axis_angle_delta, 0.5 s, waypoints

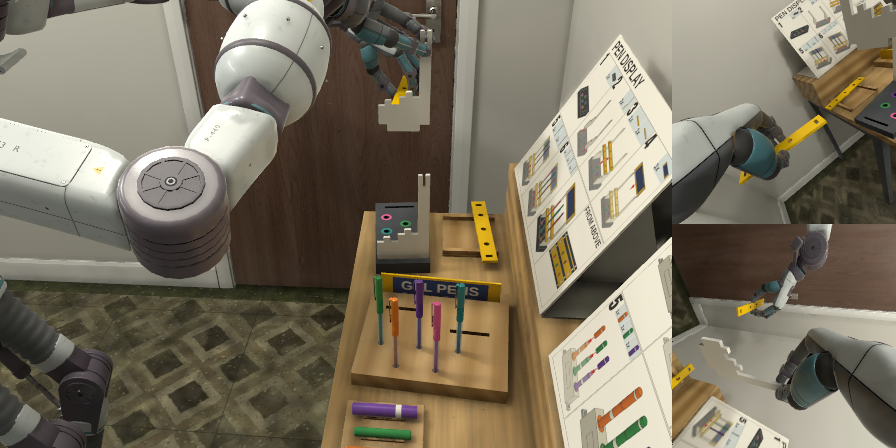R 828 190 377, 85 -4 -53, 5 100 0, 1, tips 21 47 153, 29 68 155, 6 68 155. L 788 474 178, 12 -3 -99, -95 30 -12, 21, tips 26 -67 146, 30 -109 154, 6 -107 155. Base. Camera 724 -938 769, -5 83 -56, 100 2 -6

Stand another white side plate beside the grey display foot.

right position: -1.1 4.0 -8.0; rotation: 0.05 -0.03 -1.00 2.4; gripper: 0.0; thumb: 0.0 1.4 -0.4; index: 0.0 -0.9 -0.3; middle: 0.0 -0.5 -0.2
left position: 0.0 -0.1 0.0; rotation: 0.03 -0.14 0.99 0.1; gripper: 0.7; thumb: -0.1 -1.2 -0.6; index: 0.0 0.7 0.0; middle: 0.1 0.7 -0.1
base: 0.0 0.0 0.0
